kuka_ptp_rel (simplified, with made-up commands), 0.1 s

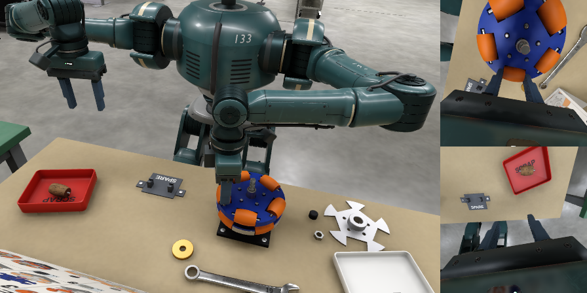R joints 104 68 -78 127 -70 106 -127, 327 -263 1021, 0 0 -100, 17 -99 0, 58. L joints 97 33 -95 112 -85 87 6, 398 94 910, 0 0 -100, 95 30 1, 43. Torso joints 327. Base. Camera 837 174 1369, -78 -17 -61, -25 97 5

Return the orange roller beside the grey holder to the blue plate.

R: PTP_REL {A1 -0.03, A2 -0.03, A3 -0.02, A4 -0.06, A5 -0.03, A6 -0.01, A7 -0.03}
L: PTP_REL {A1 -0.22, A2 -0.03, A3 -0.14, A4 -0.03, A5 -0.25, A6 -0.17, A7 0.00}
L: GRIP(30.9)
